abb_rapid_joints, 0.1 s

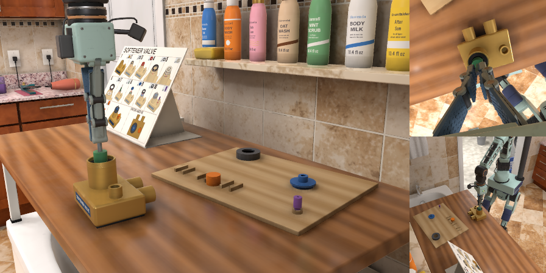R joints -33 17 -32 114 12 51 26, 451 44 141, 1 0 -100, -51 -86 -1, 7. Torso joints 341. Base. Camera -39 -463 302, 83 49 -25, 50 -86 -2
MoveAbsJ [-33.0,17.4,-31.6,113.7,11.9,51.5,25.5], vmax, fine, tool0;
g_MoveTo 7.0;
Set_torso [341.2];
Set_base [0.0,0.0,0.0];

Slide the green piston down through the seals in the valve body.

MoveAbsJ [-32.5,18.4,-31.1,114.5,12.7,49.7,24.8], vmax, fine, tool0;
g_MoveTo 0.1;
Set_base [-0.2,0.0,0.0];
